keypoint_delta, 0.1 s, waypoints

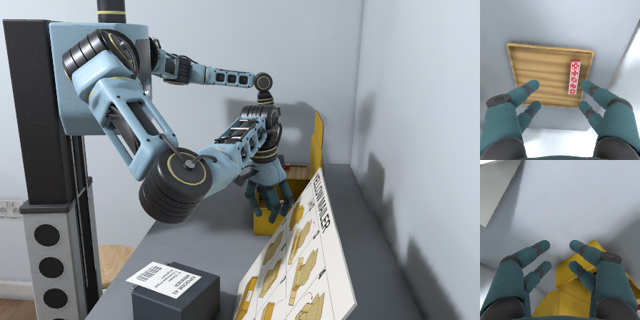R 73 389 899, 14 98 11, -63 0 77, 28, tips 19 -22 131, 19 22 131, -19 22 131, -19 -22 131. L 116 377 1518, 15 99 -1, 4 1 100, 60, tips 18 38 131, 19 -38 131, -19 -38 131, -19 38 131. Base. Camera 501, 0 28 96, 100 0 0

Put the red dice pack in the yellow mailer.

R500500500503500496498500504t500500500i500500500m500500500r500500500 L497500535503499507503500498t500501500i500499500m500500500r500500500 B501500500
